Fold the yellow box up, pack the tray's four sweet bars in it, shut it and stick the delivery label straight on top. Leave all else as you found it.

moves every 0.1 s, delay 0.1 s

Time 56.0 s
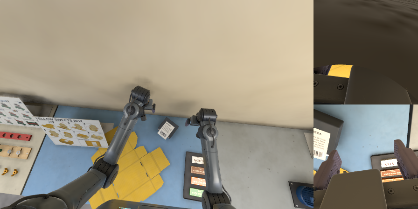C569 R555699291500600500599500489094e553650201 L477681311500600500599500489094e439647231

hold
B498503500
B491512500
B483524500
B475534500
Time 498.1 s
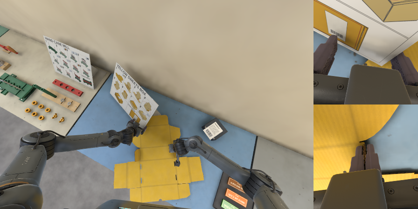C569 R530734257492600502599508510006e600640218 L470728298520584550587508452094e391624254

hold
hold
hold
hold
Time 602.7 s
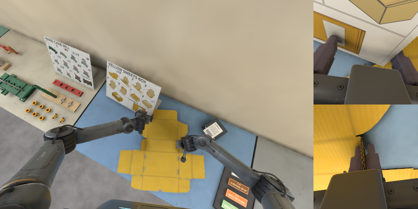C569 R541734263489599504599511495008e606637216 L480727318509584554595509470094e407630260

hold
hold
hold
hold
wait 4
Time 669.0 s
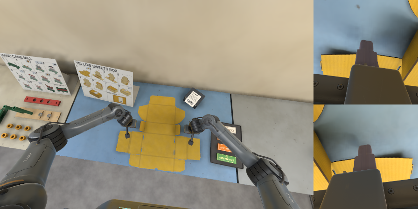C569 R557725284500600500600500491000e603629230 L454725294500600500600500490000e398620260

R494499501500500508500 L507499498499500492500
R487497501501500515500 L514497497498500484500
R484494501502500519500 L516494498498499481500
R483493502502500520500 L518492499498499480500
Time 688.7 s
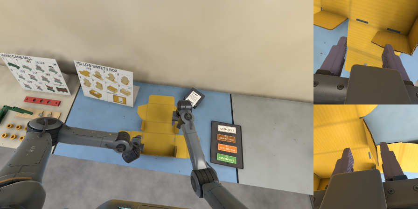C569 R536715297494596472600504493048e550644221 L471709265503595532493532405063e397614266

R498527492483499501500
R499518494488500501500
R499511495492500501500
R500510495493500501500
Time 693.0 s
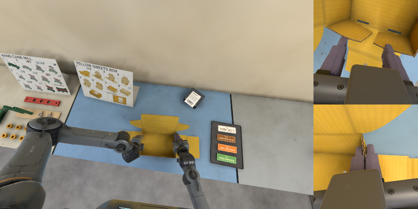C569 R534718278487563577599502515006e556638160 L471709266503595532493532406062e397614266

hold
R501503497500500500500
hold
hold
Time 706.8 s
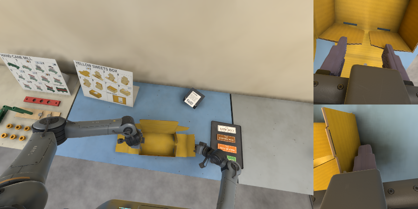C569 R560733263451579537584555495000e561650180 L473716267501600500491500400063e402620268

R492484500499500483500
R489478500499500484500
R484475501499500485500
R480476501500500486500
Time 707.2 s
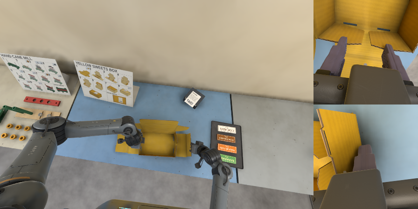C569 R556720264473589535595531496000e550642169 L472712266501600500493500400063e401616267

R477478502500500487500e511489474
R475482502499500488500e539495483
R475485502499500489520e558501499
R477487501500500489500e559505516
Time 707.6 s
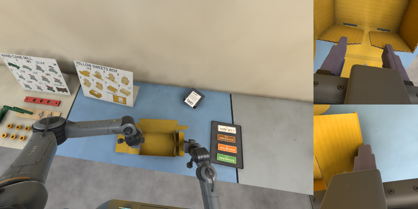C569 R547711265491593535599511495000e556638159 L472712266501600500493501400063e401616267

R480489499500500490540
R484493498499500494540
R487497499499500498540
R487500499500500500540
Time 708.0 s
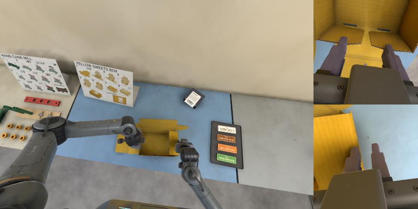C569 R539707265501594534600500495022e576640168 L472712266501600500493500400063e401616267

R488502500500500500529
R485504500
R484505500
R485506500
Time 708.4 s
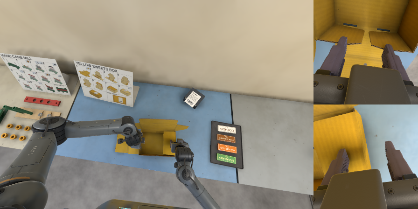C569 R534707265502594534600500495065e576642173 L472712266501600500493500400063e401616267

R487510501
R493516501
R501522499
R507524498
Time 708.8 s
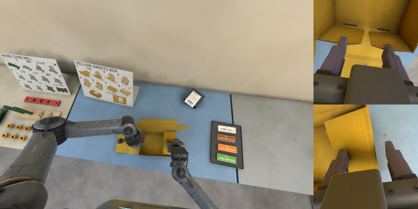C569 R529713266502594534600500495065e573643175 L472712266501600500493500400063e401616267

R509523498500500500475
R508520499
R505517499500500500460
R503515499
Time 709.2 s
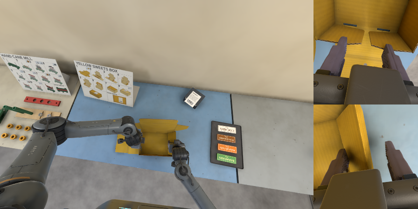C569 R531721266501594534600500495065e570643172 L472712266501600500493500400063e401616267

R502514499
R504511499
R504506499500500499484
hold
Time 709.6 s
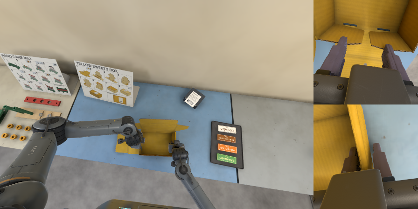C569 R531727265500594535600501495020e568643172 L472712266501600500493500400063e401616267

hold
hold
R502501500500500499493
hold
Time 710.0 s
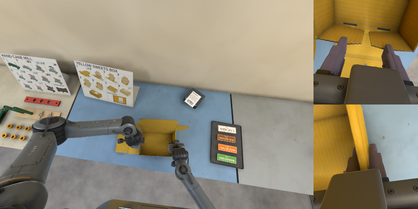C569 R532727265501594535600501495015e568643172 L472712266501600500493500400063e401616267

R502501500500500499504
hold
hold
hold
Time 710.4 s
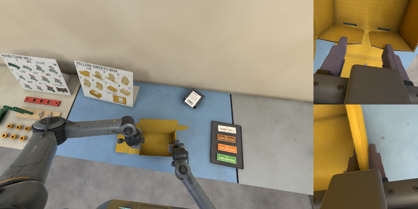C569 R532727265501594535600500496014e568643172 L472712266501600500493500400063e401616267

hold
hold
R501505500
R501510499
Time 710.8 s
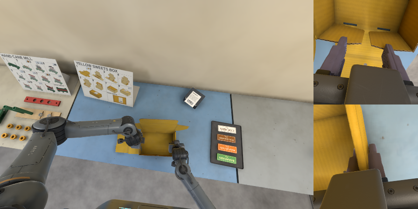C569 R532727265501594535600500496013e568643172 L472712266501600500493500400063e401616267

R501514499
R501517499499501500500
R501517499
R501518499
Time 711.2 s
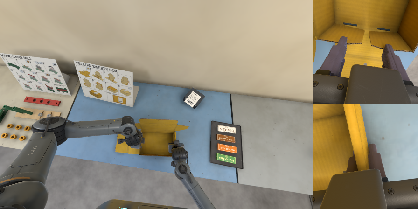C569 R528732266502594534600500494014e563646173 L468715267501600500491500400063e398619269

hold
hold
hold
R501510500 L493490499500495500460
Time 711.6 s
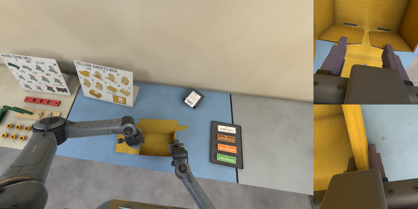C569 R532729265501594533600500496014e567643173 L472712266501600500493500400062e401616267

R501505499 L486478499500489499460
R501504500 L482482501501481498460
L481494502502475497500e473491487
L479500501502472496460e471491483
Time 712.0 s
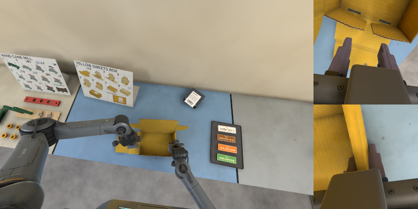C569 R532729265501594533600500496013e567643173 L466706266503600502514501401040e394613265

L477500502502471496467
L476500502502471496500
L476501503502471496500
L476501502502471496500
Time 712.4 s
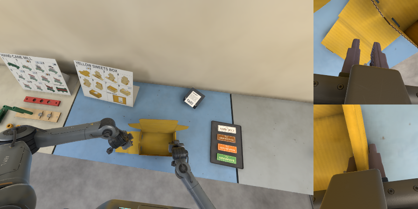C569 R532729265501594533600500496013e567643173 L456706267506600507556502417015e382609256

L478501502502471495500
L480502502502471495500
L479504502502471496500
L471511502502473497500e484488482
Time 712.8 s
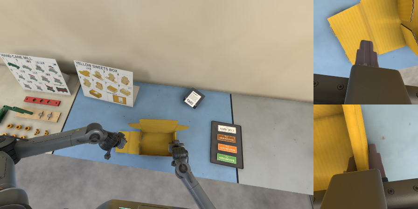C569 R532729265501594533600500496013e567643173 L446706268508599513586499450000e372605246

L462519503502474497500e484487481
L457529503502475496500e487491481
L459534502502477496500
L473522502502486498500
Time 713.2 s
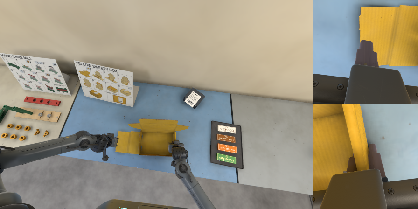C569 R532729265501594533600500496013e567643173 L430717269507598519599496487000e366601238

L491507500
hold
L500500500500500500500
hold
L500502500
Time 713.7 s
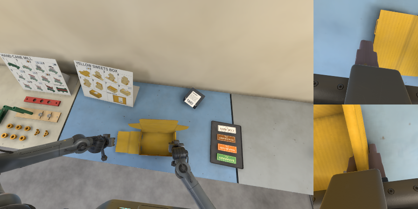C569 R532729265501594533600500496013e567643173 L425720269506598521600494495000e365600236

L500514499500499499500
L500526498499498498500
L502526498499499498500
L502520499500500498500
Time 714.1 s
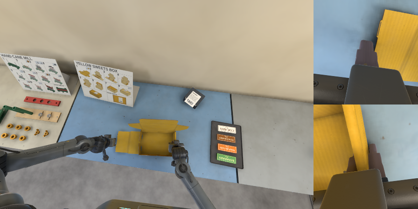C569 R532729265501594533600500496013e567643173 L425728269508598520600493497000e367604236

L504510500501500497500
L507502500502500495500
L506498500505499488500
L504495501507498482500
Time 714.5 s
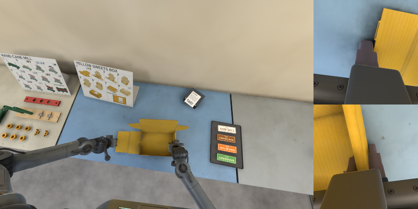C569 R532729265501594533600500496013e567643173 L428731269515596523599485497000e369607235

R500504500 L505492501507498479500
L507489502506498477500
L511488501503498478500
L515488500501499481500e499499500
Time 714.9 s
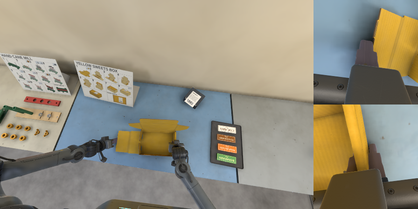C569 R532729265501595533600500495013e567643173 L430727270543584532589455498000e365604230

L519492499500500483500e502504501
L520498499500500484500e506510499
L520504498499500488500
L522508498499500492500
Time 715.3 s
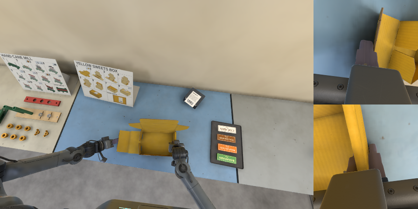C569 R532729265502595533600500495013e567643173 L437724270562571533576435498000e366605229

L526512498500500497500
L530514497500500503500
L531512496500500511500
L513503500501500518500
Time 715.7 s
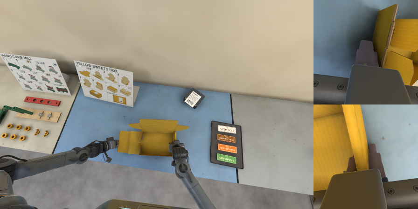C569 R532729265501595533600500496014e567643173 L446728269563571532575434498000e369611230

L505493500501500521500
L507488500502500520500
L510481500502500518500
L513476499501500517500
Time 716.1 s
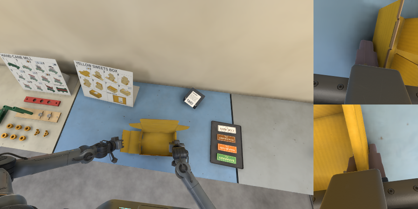C569 R533729265502595532600500495014e567643173 L447725269539586532592460498000e369610232

L518474499501500515500
L519475499501500514500e509507512
L522478499501500512500
L523481499501500511520
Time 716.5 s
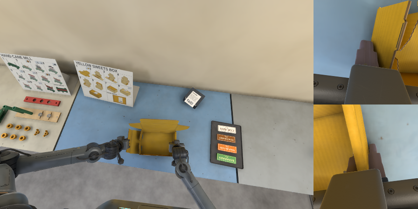C569 R532729265502595532600500495014e567643173 L453714269520592533598479497000e371610235

L520484499501500512500
L515486500501500513540
L511489500501500509540
L509493500500500503540
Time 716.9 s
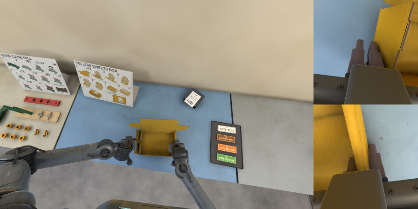C569 R533733265502595532600500494014e567647172 L464710269503594534600498495017e379622240

L510497500500500501540
L513500500
L518502500
L522504499
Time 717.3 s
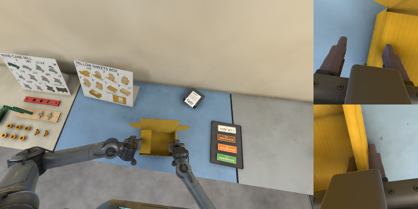C569 R533729265502595532600500495013e567643173 L468706269500594534600501497064e384623238

L521509498e518509510
L516514498
L508519499
L499523500
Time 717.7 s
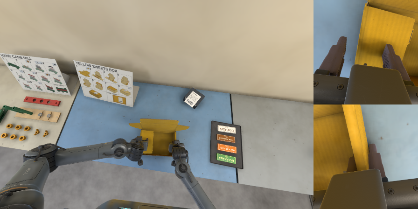C569 R532729265502595532600500495013e567643173 L476710268501594534600500497064e391627241

L492524500
L489523500500500500475
L491520500
L494517500500500500460
